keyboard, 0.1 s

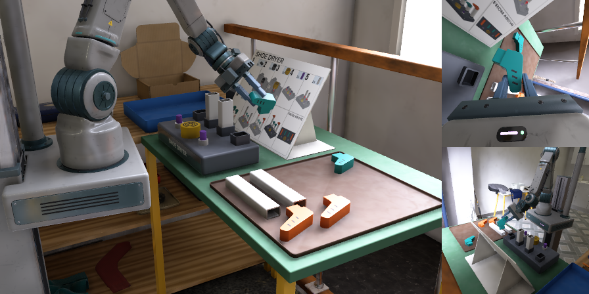R 97 352 1284, 68 68 -28, 62 -73 -29, 29. Base. Camera 560, -1 36 93, 100 2 0

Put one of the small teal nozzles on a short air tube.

> a19 r9 w11 k3 q1 l3 x12
